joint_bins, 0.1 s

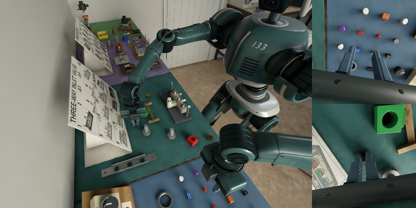R joints 90 2 -113 47 -74 73 -36, 585 -37 12, 0 0 -100, -98 18 0, 8. L joints 122 63 -124 104 -78 82 35, 440 340 132, 0 0 -100, 1 100 0, 34. Torso joints 396. Base. Camera 636 442 617, -22 -67 -71, -94 34 -3

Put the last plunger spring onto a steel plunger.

134 135 128 146 127 127 136 16 128 128 128 128 128 128 128 78 128 128 128 128
